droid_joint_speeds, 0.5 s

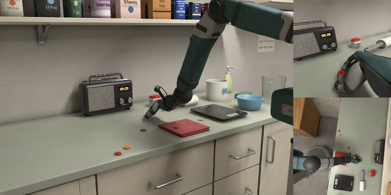R joints 84 62 94 -34 62, 166 -684 12, 58 -47 -67, -63 -78 0, 9, tips 18 29 107, 18 63 108, 6 44 66. Torso joints 723. Camera 819 350 371, -53 -82 -22, -84 54 -2

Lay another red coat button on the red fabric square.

[0.03, -0.35, 0.68, -0.32, -0.02, 0.93, 0.000, 0.000, 0.000, 0.000, 0.003, -0.001, 0.000, -0.001, 0.003, 0.000]
